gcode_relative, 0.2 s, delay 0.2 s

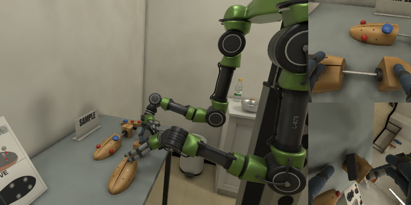R 455 -150 52, -4 89 -45, -62 33 71, 89, tips 0 -54 145, 12 53 146, -12 52 147. L 506 -5 76, 79 -25 -56, -31 -95 -1, 118, tips 0 68 145, 12 -67 147, -12 -68 146. Base. Camera 457 737 543, -3 -95 -32, -100 1 5

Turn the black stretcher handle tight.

T1 G91 G1 X-1.7 Y2.4 Z12.3 A0.7 B5.5 C-7.4 S108.5
T2 G91 G1 X0.0 Y0.0 Z0.0 A0.0 B0.0 C0.0 S103.4
